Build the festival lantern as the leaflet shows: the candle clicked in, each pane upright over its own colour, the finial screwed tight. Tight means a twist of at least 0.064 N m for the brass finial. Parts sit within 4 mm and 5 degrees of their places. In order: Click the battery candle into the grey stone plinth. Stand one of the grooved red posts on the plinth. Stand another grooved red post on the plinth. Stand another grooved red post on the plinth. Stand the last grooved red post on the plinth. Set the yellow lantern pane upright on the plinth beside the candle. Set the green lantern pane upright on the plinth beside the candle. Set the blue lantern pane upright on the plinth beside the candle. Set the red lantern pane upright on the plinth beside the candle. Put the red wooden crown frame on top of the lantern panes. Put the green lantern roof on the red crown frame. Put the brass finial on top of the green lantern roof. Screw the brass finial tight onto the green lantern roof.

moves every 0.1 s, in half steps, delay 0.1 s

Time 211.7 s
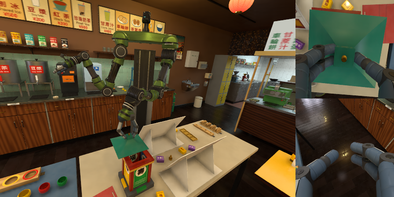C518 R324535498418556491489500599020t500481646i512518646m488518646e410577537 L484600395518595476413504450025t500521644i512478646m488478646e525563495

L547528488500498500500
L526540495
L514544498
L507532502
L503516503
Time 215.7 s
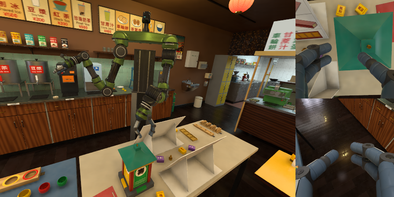C518 R324535498418556491489500599020t500481646i512518646m488518646e410577536 L507600401516596479406508467044t500531645i512470647m488470647e536568499

L596582565516542499500
L591590563517540501500
L590594563515540502500
L587596562513540502500
L587598562514538504500
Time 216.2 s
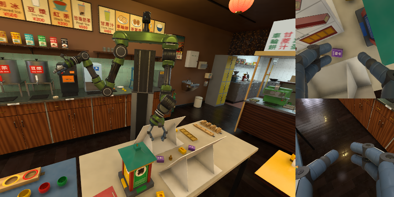C518 R324535498418556491489500599020t500481646i512518646m488518646e410577536 L526616415511598486401510498044t500531645i512470647m488470647e546574508

L585598563514538504500
L585598563514538504500
L581598564512538505500
L579600564512538505500
L577598563512536505500
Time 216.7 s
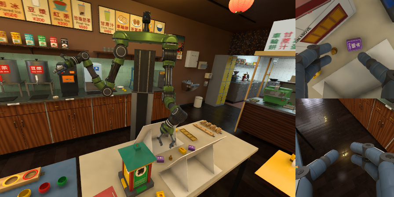C518 R324535498418556491489500599020t500481646i512518646m488518646e410577536 L543637427504600493404506527044t500531645i512470647m488470647e552576513

L566590554511534503500
L552580543509528503500
L534570530505520503500
L518558518
L509538508
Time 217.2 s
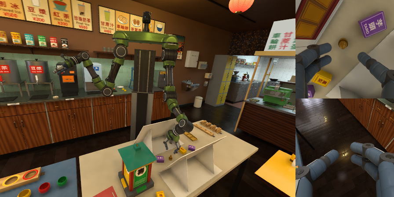C518 R324535498418556491489500599020t500481646i512518646m488518646e410577536 L556656438500600499412500548044t500531645i512470647m488470647e556575511

hold
hold
hold
hold
L499516504502502499500
L499532504
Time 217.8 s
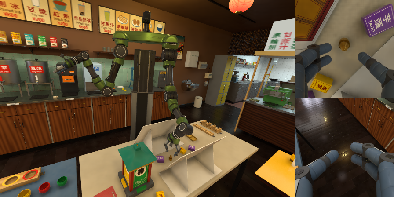C518 R324535498418556491489500599020t500481646i512518646m488518646e410577536 L556660439500600499413500549044t500531645i512470647m488470647e557574510

L499552502
L501560502t500496500i500505500m500505500
L501560502t500495500
L501550502500500500500t500495500i500505500m500505500
L501532502t500495500i500505500m500505500
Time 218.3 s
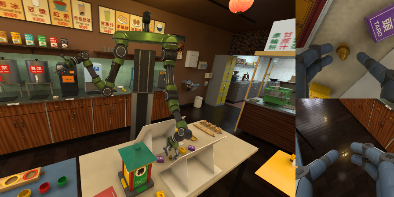C518 R324535498418556491489500599020t500481646i512518646m488518646e410577536 L556670439500600501414500550038t500528645i512473647m488473647e558571503

Lt500495500i500505500m500505500
Lt500495500i500505500m500505500
Lt500495500i500505500m500505500
Lt500495500i500505500m500505500
Lt500495500i500505500m500505500
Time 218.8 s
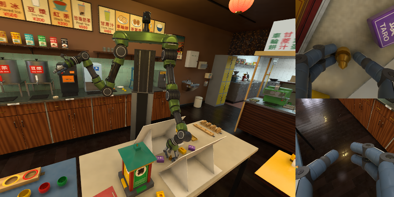C518 R324535499418556491489500599020t500481646i512518646m488518646e410577536 L556674439500600500414500550026t500522645i512479647m488479647e558568499

Lt500495500i500505500m500506500
Lt500495500i500505500m500501500
Lt500497499i500501499m500502499
L501504504t500492497i500504498m500506498
L503492503t500488495i500508497m500510497
L503476503t500487495i500510497m500511497
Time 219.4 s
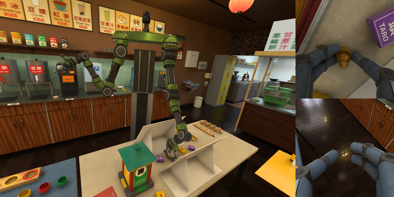C518 R324535499418556491489500599020t500481646i512518646m488518646e410577536 L556674439500600501414500550019t500518645i512483646m488482647e558568499

L501460504m500511496
L501454504
L501464504
hold
hold
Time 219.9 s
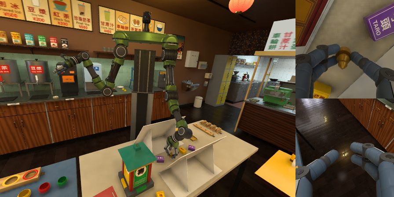C518 R324535499418556491489500599020t500481646i512518646m488518646e410577536 L556667439500600501414500550017t500517645i512484646m488483647e557572505

hold
hold
hold
hold
L499480498500496500500
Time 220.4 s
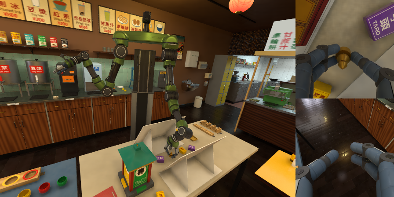C518 R324535498418556491489500599020t500481646i512518646m488518646e410577536 L556667439500600501414500550017t500517645i512484646m488483647e557572506

L497462490500492500500
L495440476502480499500
L494428464502470499500
L489418455502462499500
L486412452500456500500
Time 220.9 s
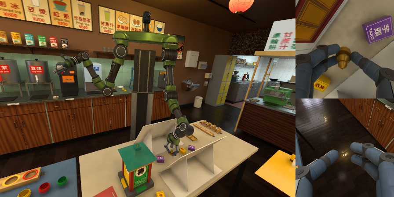C518 R324535498418556491489500599020t500481646i512518646m488518646e410577536 L555657435501600502408500539017t500517645i512484646m488483647e557573507

L484410453498454501500
L483410455498452501500
L481412458498452501500
L479412458498452501500
L480412460498452501500
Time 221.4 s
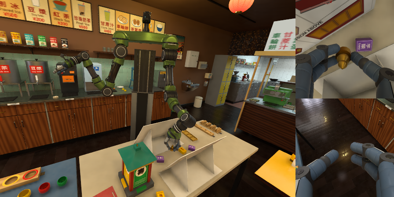C518 R324535498418556491489500599020t500481646i512518646m488518646e410577536 L552639425500600501400500507017t500517645i512484646m488483647e556573508

L480412460498452501500
L479412463498450501500
L479412463498450501500
L479412463500452500500
L479412463500452500500
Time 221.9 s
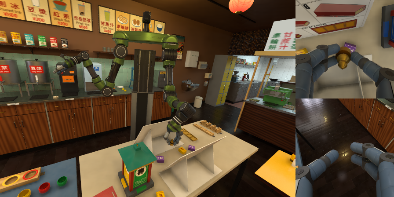C518 R324535498418556491489500599020t500481646i512518646m488518646e410577536 L547621416500600500404500472017t500517645i512484646m488483647e554573507

L479412464500452500500
L479412464498452501500
L480414466498452501500
L480420468498456501500
L484432475498464501500
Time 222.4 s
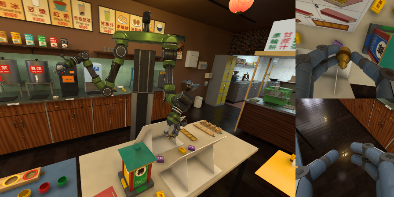C518 R324535498418556491489500599020t500481646i512518646m488518646e410577536 L543603408500600500419500441017t500517645i512484646m488483647e552571502

L489450483500474500500
L493470492500484500500t500489496i500510496
hold
hold
hold
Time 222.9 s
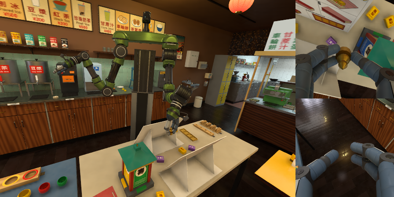C518 R324535498418556491489500599020t500481646i512518646m488518646e410577537 L541596405500600500429500429017t500518645i512484646m488483646e551569499

hold
B500497500
B501487500
L501498502 B502474499
B502461499
B502452499
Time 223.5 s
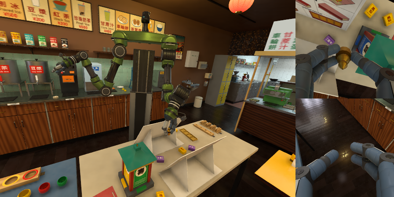C518 R319534498417556491489500599020t500481646i512518646m488518646e405577536 L535596404499600500429499429017t500518645i512484646m488483646e545569498

B503447499
B503448499
B503453499
B502462500
B501473500
